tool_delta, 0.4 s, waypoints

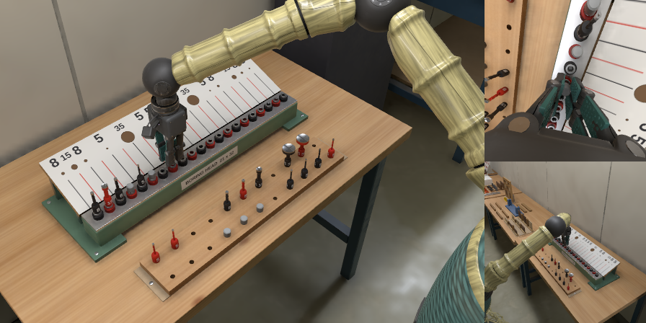R -174 913 948, -1 100 0, -70 0 72, 13. Base. Camera 1043, 0 70 71, 100 0 0

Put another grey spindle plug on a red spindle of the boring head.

R500500511500500500487 B500500500
